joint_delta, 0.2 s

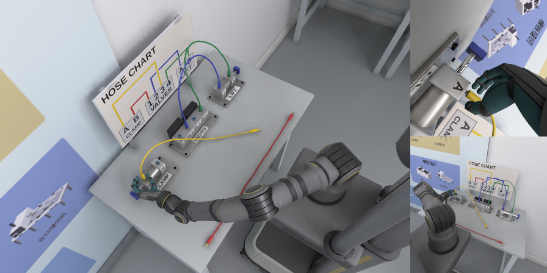R joints -65 82 -34 67 74 -45 -99, 619 307 79, 81 -57 -10, 58 81 7, 24, tips 12 20 104, 20 57 105, 5 57 105. Torso joints 579. Base. Camera 110 510 1152, 33 -38 -86, -82 -56 -7

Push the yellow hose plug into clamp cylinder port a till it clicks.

R525441540507557553464501t500500500i500500500m500500500 B500500500
